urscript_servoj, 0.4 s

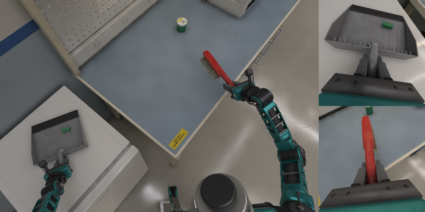R joints 48 32 -28 100 -138 79 13, 610 -189 122, 69 26 -68, 36 -93 0, 26. L joints 16 115 -67 103 -51 -4 -16, 344 624 2, 65 21 -73, 31 -95 0, 26. Torso joints 179. Camera 159 175 973, 40 -3 -92, -9 -100 -1
servoj([0.8381, 0.5522, -0.4935, 1.7373, -2.4005, 1.3789, 0.2242]) # right
rq_move(184) # right
servoj([0.2752, 2.0058, -1.1705, 1.7958, -0.8849, -0.0690, -0.2768]) # left
rq_move(184) # left
set_torso([0.179])

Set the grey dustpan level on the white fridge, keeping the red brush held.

rq_move(255) # right
servoj([0.2840, 1.9986, -1.1818, 1.7951, -0.8890, -0.0835, -0.2798]) # left
rq_move(255) # left
